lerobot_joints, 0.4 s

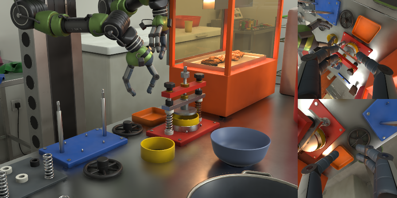R joints -18 -4 96 27 -59 139, 463 -48 156, 1 4 -100, -61 -79 -4, 39, tips 0 -28 145, 12 27 147, -12 27 147. L joints -13 -14 123 -10 -106 -59, 407 110 260, 30 -47 -83, -22 81 -54, 40, tips 0 29 145, 12 -28 146, -12 -28 146. Torso joints 837. Base. Camera 1282 -932 488, -63 72 -29, 75 66 0
{"right_j1.pos": -17.7, "right_j2.pos": -4.3, "right_j3.pos": 96.4, "right_j4.pos": 27.2, "right_j5.pos": -58.7, "right_j6.pos": 138.7, "right_grip.pos": 31, "right_thumb_x.pos": 0.0, "right_thumb_y.pos": -28.4, "right_thumb_z.pos": 145.1, "right_index_x.pos": 11.5, "right_index_y.pos": 27.4, "right_index_z.pos": 146.7, "right_middle_x.pos": -11.5, "right_middle_y.pos": 27.1, "right_middle_z.pos": 146.5, "left_j1.pos": -12.9, "left_j2.pos": -14.0, "left_j3.pos": 123.5, "left_j4.pos": -10.5, "left_j5.pos": -106.4, "left_j6.pos": -59.4, "left_grip.pos": 31, "left_thumb_x.pos": 0.0, "left_thumb_y.pos": 28.9, "left_thumb_z.pos": 145.4, "left_index_x.pos": 11.5, "left_index_y.pos": -27.9, "left_index_z.pos": 146.5, "left_middle_x.pos": -11.5, "left_middle_y.pos": -27.9, "left_middle_z.pos": 146.5, "t1.pos": 836.8, "forward.pos": 0.0, "left.pos": 0.0, "turn_left.pos": 0.0}

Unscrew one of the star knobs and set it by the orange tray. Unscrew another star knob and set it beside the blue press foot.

{"right_j1.pos": -21.2, "right_j2.pos": 7.6, "right_j3.pos": 96.6, "right_j4.pos": 11.9, "right_j5.pos": -64.5, "right_j6.pos": 164.6, "right_grip.pos": 32, "right_thumb_x.pos": 0.0, "right_thumb_y.pos": -29.2, "right_thumb_z.pos": 145.2, "right_index_x.pos": 11.5, "right_index_y.pos": 28.1, "right_index_z.pos": 146.8, "right_middle_x.pos": -11.5, "right_middle_y.pos": 28.0, "right_middle_z.pos": 146.6, "left_j1.pos": -21.1, "left_j2.pos": 2.5, "left_j3.pos": 106.1, "left_j4.pos": -36.8, "left_j5.pos": -100.9, "left_j6.pos": -103.9, "left_grip.pos": 32, "left_thumb_x.pos": 0.0, "left_thumb_y.pos": 29.0, "left_thumb_z.pos": 145.1, "left_index_x.pos": 11.5, "left_index_y.pos": -28.2, "left_index_z.pos": 146.5, "left_middle_x.pos": -11.5, "left_middle_y.pos": -28.2, "left_middle_z.pos": 146.5, "t1.pos": 836.7, "forward.pos": 0.1, "left.pos": -0.1, "turn_left.pos": 0.0}
